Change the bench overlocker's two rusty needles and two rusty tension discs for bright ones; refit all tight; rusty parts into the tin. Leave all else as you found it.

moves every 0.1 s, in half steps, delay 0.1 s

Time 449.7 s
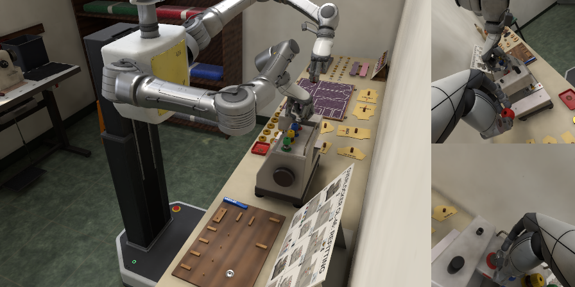C533 R565658524500600500590500457006t517536623i518567624m507548568r489546560e507608455 L590640574500600500532500595014t516466634i526436635m507436635r489454560e545570658

Rt499511496 Lt494489496
Rt499511496 Lt494489496
R498500499t499511496 Lt494489497
R498504499t499511496 Lt494489497
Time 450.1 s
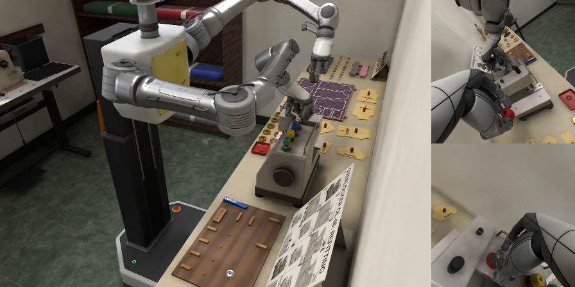C533 R565658523500600500590500457006t517536623i518567624m507548568r489546560e507608455 L590640574500600500532500595014t516466633i526436635m507436635r489454560e545570658

R498508499t499511496 Lt494489497
R498512499t499511496 Lt494489497
R496516499t499511496 Lt494489497
R496518499t499511496 Lt494489497
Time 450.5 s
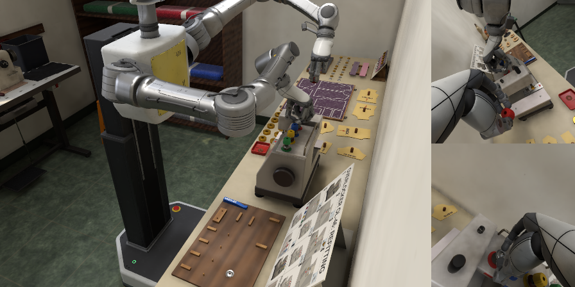C533 R565661523500600500590500457006t517536623i518567624m507548568r489546560e507610454 L590640574500600500532500595014t516466634i526436635m507436635r489454560e545570658

R498516499t499511496 Lt494489497
Rt499511496 Lt494489496
Rt499511496 Lt494488496
Rt499511496 Lt494488496
